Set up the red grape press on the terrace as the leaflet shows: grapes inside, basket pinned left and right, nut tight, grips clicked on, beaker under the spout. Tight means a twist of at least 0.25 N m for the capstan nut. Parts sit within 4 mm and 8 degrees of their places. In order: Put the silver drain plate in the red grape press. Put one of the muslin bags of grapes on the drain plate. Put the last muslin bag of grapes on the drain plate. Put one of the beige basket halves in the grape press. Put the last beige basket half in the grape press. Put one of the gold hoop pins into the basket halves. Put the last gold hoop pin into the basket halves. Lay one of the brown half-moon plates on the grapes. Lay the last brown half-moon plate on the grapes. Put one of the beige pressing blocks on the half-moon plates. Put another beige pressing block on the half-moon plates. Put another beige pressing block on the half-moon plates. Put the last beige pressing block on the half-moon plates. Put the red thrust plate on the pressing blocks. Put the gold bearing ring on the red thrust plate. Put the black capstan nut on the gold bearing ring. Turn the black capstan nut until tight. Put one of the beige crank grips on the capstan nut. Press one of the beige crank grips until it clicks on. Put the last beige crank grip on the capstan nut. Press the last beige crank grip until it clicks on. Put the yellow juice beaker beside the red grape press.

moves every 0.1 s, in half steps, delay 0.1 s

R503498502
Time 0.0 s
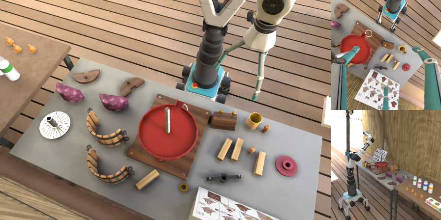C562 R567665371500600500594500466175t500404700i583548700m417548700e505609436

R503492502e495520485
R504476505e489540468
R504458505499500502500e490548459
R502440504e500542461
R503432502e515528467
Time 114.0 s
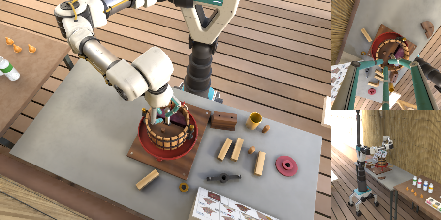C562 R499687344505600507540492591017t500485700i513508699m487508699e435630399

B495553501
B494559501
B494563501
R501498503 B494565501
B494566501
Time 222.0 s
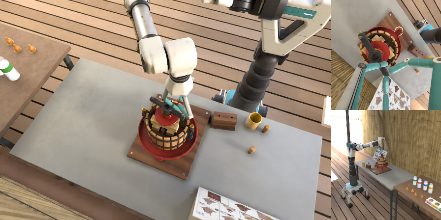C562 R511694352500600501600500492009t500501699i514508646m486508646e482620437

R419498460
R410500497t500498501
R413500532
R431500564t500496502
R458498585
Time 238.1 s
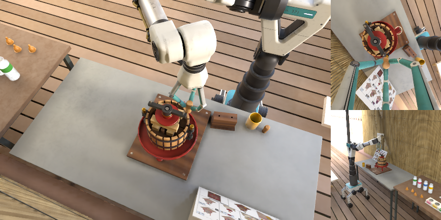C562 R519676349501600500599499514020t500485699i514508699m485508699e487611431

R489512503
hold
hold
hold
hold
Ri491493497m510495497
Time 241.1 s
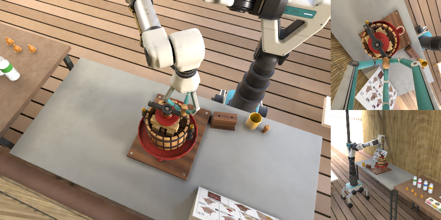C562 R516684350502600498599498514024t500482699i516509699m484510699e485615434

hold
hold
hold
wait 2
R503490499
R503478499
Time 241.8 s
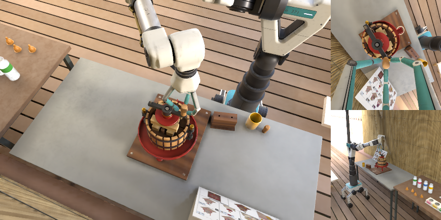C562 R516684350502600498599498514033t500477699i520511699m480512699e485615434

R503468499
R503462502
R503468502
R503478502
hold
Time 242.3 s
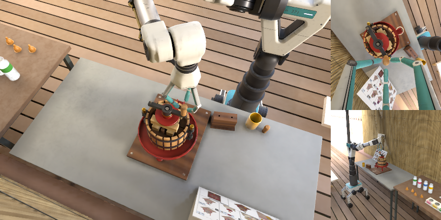C562 R516678349502600498599498514033t500477699i520511699m480512699e485614434

hold
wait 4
Rt500504500i495498500m504497500
Rt500510500i490495500m509495500
Rt500511500i490494500m510494500
Rt500502500i496498499m504498499
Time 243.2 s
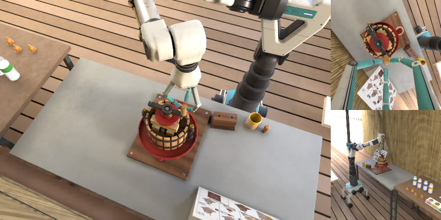C562 R516677349502600498599498514023t500482699i515509699m484509699e485613434

Rt500513495i482489492m518489492
Rt500503500i498499500m502499500
Rt500510497i488493496m512493496
Rt500496502i503503503m496503503
Rt500501500i497499500m503499500
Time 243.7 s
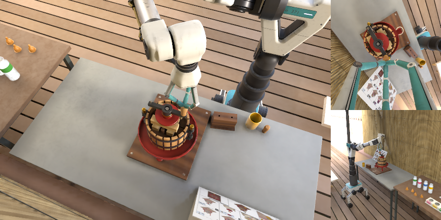C562 R516677349502600498599498514002t500491698i506503698m494503698e485613434

Rt500500501i498499500m501500500
R503502502502500501500t500500501i499499500m502499500
R503508502502500504500t500498501i503502501m497502501
R504516500504500505500t500499501
R504518500
R503518502
R502522501
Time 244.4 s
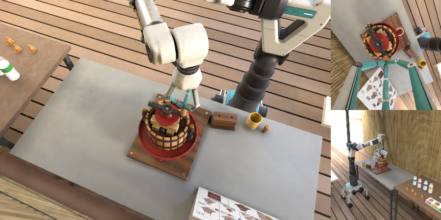C562 R517679349500600500599500514005t500491700i507504699m492504699e486613432

R499526502
Ri501502502m499501502
hold
Rt500505498i498501500m501501500
R500516500t500509497i493498498m506498498
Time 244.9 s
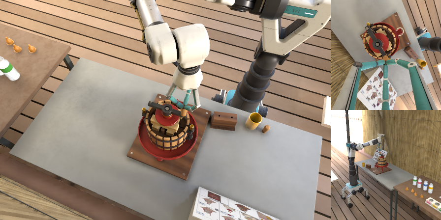C562 R517679350500600500599500514005t500490700i508503698m492503698e486613432

R500506500t500512496i489495497m510495497
R500496500t500515494i484492494m515492494
R502488501t500519492i479489491m520489491e501494505
R503486502i481489492m515492494
Rt500512496i486492494m512494496
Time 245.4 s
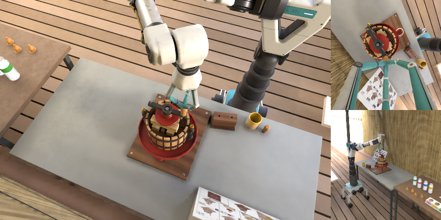C562 R516679349500600501599500514000t500494698i505503697m497501696e486613432

Rt500510497i488493495m509495497
Rt500496502i503502502m495503503
hold
hold
hold
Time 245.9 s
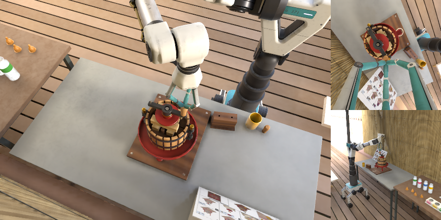C562 R517678350500600500599500514003t500492699i507504699m494504699e486612432

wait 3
Rt500498500i502501500m498501500
Rt500492500i507504500m493504500
Rt500487500i511506500m489506500
Rt500489500i510506500m490506500
Ri506503500
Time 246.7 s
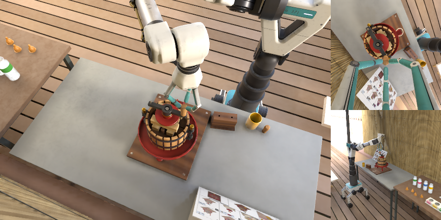C562 R517678350500600500599500514026t500480700i516510699m484509699e486612432

hold
hold
R503508502
R503520502
R503530502
R503530499
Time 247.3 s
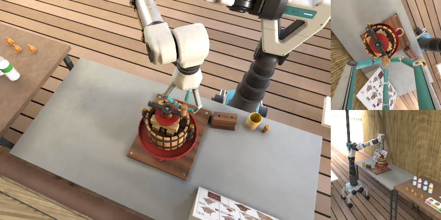C562 R517679350500600500599500514034t500477700i520512699m480512699e486613432

R503522499
hold
R503502502
hold
hold
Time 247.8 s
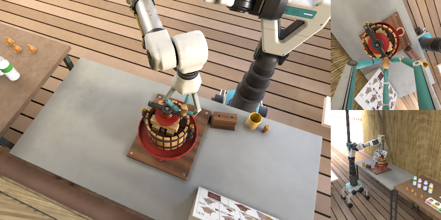C562 R517684350500600500599500514034t500477700i520512699m480512699e485614432

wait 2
Rt500506500i496498500m504498500
hold
Rt500506500i496498500m503498500
Rt500506500i496498500m503498500
Rt500501499i496498500m503498500
Rt500500499i496497500m503498500
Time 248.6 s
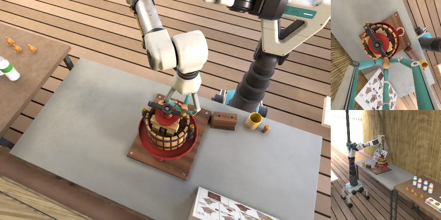C562 R517684350500600500599500514023t500483700i515509699m484509699e485614432

Rt500504499i498498499m501499500
Rt500509498i493496497m506497498
Rt500513496i488494495m511494495
Ri488493495m512493495
R504494500t500511497m511493496
R504488500497500501500
R504486500
R504486500
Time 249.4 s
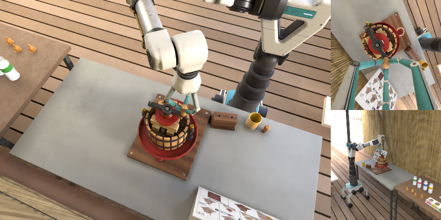C562 R516684350500600500599500514019t500485699i514508699m486509699e485614432

hold
hold
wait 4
Rt500506498i493497498m505496498
Rt500501500i499500500m501500500
Rt500499500i501500500m499500500
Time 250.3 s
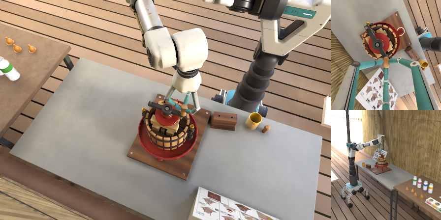C562 R516683349500600499599500514019t500485700i515508699m486508699e485614433

Rt500498500i501501500m498501500
Rt500498500i501501500m498501500
Rt500498500i502501500m497502500
Rt500494500i504503500m495503500
hold
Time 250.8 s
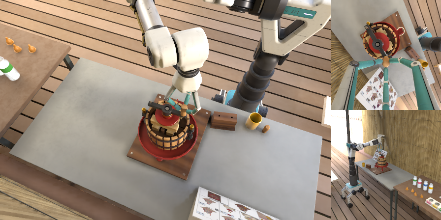C562 R517682349500600499599500514025t500482700i517509700m484509699e485614433

hold
hold
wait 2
R503476502t500498500i502501500m498501501
R505454503
R516442505
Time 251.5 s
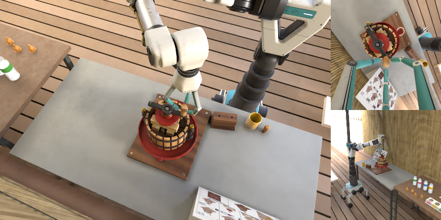C562 R517681349500600499599500514037t500475700i521512700m479512700e485614433

R532448505500496500500
R562466509502484501500e512478488
R594490515502470501500e513480478
R617524519502446501500e510490471
R628554521500426500500e508502463
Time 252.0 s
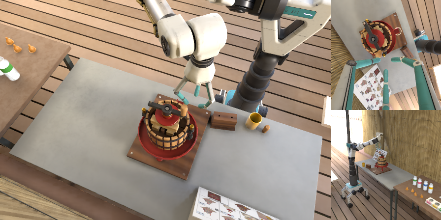C562 R527674351500600500597501525038t500474700i522513700m478513700e488609431

R625580521500414500500e507512453
R623592520500410500500e509518442
R620598521501408498500e514520434
R620600521501408498500
R620600521501408498500
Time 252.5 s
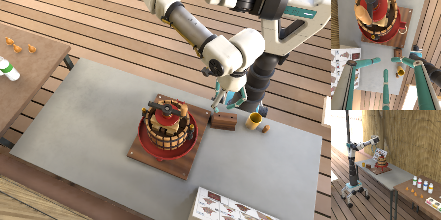C562 R553691355499600500564501577038t500474700i522513700m478513700e491610419

R620600521500408500500
R620600521498408499500
R620598521499408497500e556536396
R620600521501410498500
R620600521501410498500
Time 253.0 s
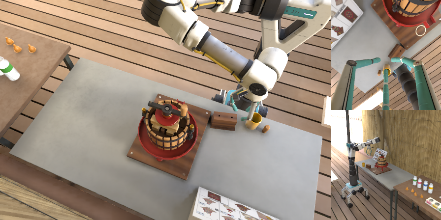C562 R578713359499600500501500600038t500474700i522513700m478513700e500615397

R620600521501410498500
R619600520499410497500
R619600520498414499500e605560402
R618600522498424499500
R613598521498442499500
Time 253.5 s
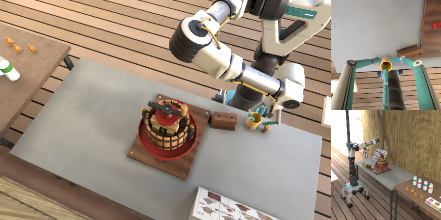C562 R603735363499600500440499580038t500474700i522513700m478513700e520626372

R605594519499462497500
R576582513499480497500
R546566509
R517542506
R505520503
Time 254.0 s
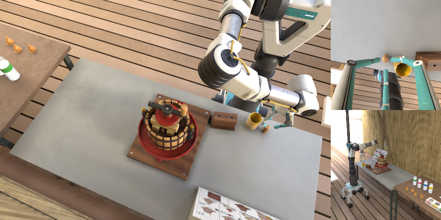C562 R620753366500600500423500564038t500474700i522513700m478513700e541640359

hold
hold
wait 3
R502516501
R503536499499498502500
R503550499e515528495
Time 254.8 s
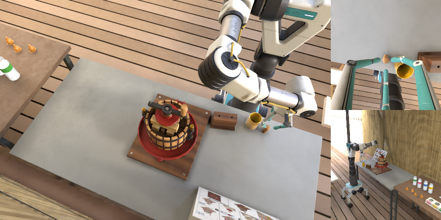C562 R620755366500600500424500564038t500474700i522513700m478513700e541642359

R503550499
R502532501
hold
R502504501
hold
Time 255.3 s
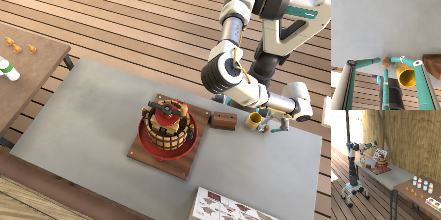C562 R620764366500600500423500564038t500474700i522513700m478513700e544647358

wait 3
Rt500506500i495497500m505497500
hold
Rt500506500i495497500m505497500
Rt500506500i495497500m505497500
Rt500506500i495497500m505497500
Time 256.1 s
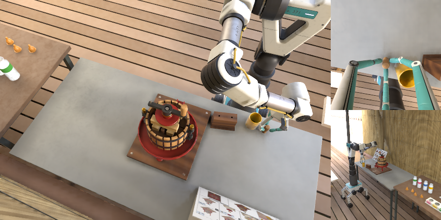C562 R620764366500600499423500564027t500481700i517510700m483510700e544647358

Rt500506500i495497500m506497500
Rt500504498i495497498m506497498
Rt500508496i490494495m511493495
R502486501t500509496i488493494m512492494
R502462501i488494495m511493495
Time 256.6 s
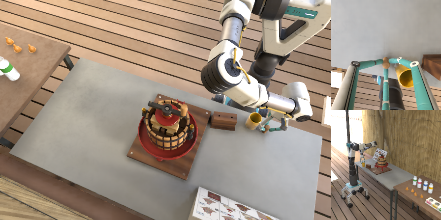C562 R620764366500600499423500564020t500484699i515508700m486509700e544647358

R493426500
R478390501502500501500i489494497
R453368500
R433362499
R409372499500498500500e392412575
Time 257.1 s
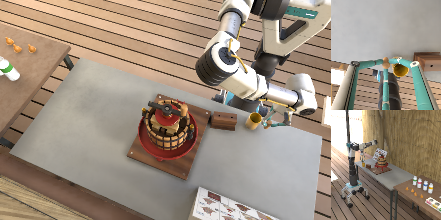C562 R617748365500600500423500564020t500485699i515508700m486508700e537637361

R393384499500494500500
R380396498502492501500
R373402498502490501500
R368406498502490501500
R368406498502490501500e388476640
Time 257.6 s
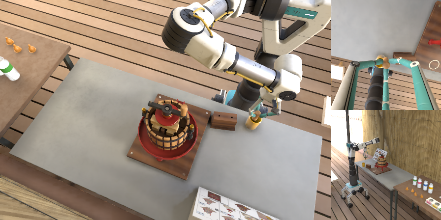C562 R594724365500600499421500561020t500485699i515508700m486508700e512621381

R368406498501490503500e403480642
R371406497501488503500e415490640
R371408497501488503500e430498635
R371408497502488501500
R369406496502490501500
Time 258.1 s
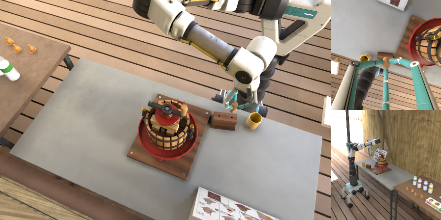C562 R565704364500600499416500554020t500485699i515508700m486508700e491618411

R369406496501490503500
R367408497501490503500
R366412498501488503500e478514587
R361422498502488501500e483512579
R355434497501488503500t500508498i488493495m511494496
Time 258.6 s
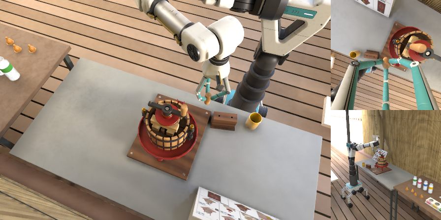C562 R536685363500600500412500547020t500485699i515508700m486508699e483621433

R350452496499488502500
R346466496499488502500
R348478497501490503500
R355486497501492503500
R383500497e497512521
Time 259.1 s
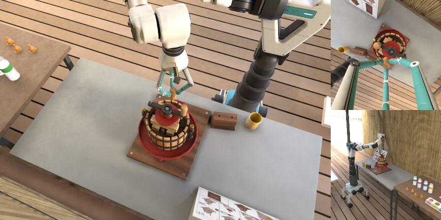C562 R504675362501600500408501540020t500485699i514508699m486508700e481625445

R421518499
R460526501
R486520501
hold
hold
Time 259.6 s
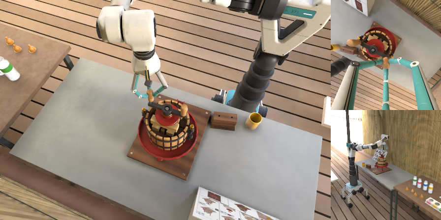C562 R487678362500600500407500538020t500485699i514508699m486508700e480627448

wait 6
R504496500
hold
hold
R504496500501500503500
R507500500502500504500
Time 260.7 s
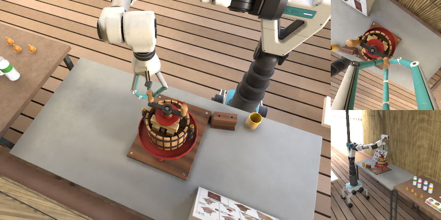C562 R487678361500600500407500538020t500485699i514508699m486508700e480627447

R507504500
R506512501
R503514502
R502516501
R502516501
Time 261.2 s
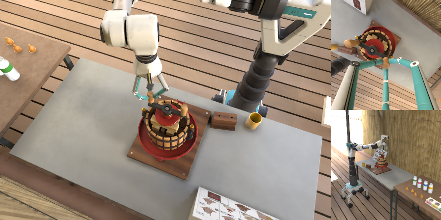C562 R487681361498600501407498538020t500485699i514508699m486508700e480627447

R503516502
R503510502
R503504502
hold
hold
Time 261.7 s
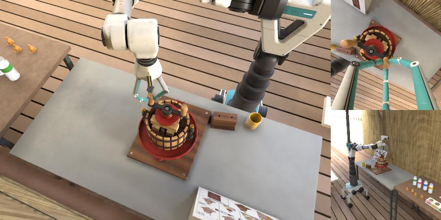C562 R487683361498600501407498538020t500485699i514508699m486508700e480628447

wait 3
Rt500504499i494497498m506497498
Rt500499500i500500501m500500501
Ri501500500m499500500
Rt500498500i501501500m499501500
Rt500498500i501501499m498501499
Rt500497500i502501500
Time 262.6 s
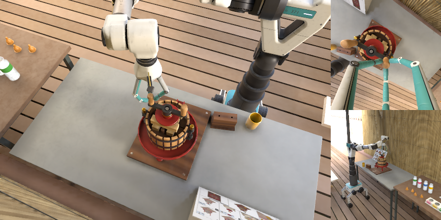C562 R487683361498600501407498538024t500482699i516509700m484509700e480628447

Rt500495500i504502500m496502500
hold
hold
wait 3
R503490502
R503478502
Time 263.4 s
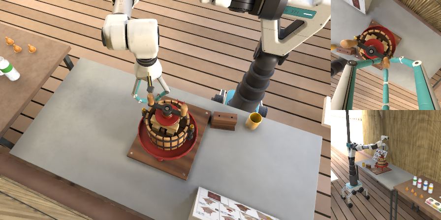C562 R487683361498600501407498538033t500477700i520511700m480512700e480628447

R503466502
R503462502
R504466500
hold
hold
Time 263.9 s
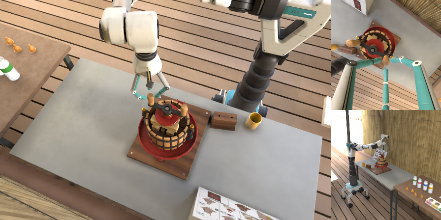C562 R487678361498600501407498538033t500477700i520511700m480512700e480627447

hold
R502496501
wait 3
Rt500506500i495497500m505497500
Rt500511500i490494500m510494500
Rt500512500i489494500m511494500
Rt500505499i493496498m507496498
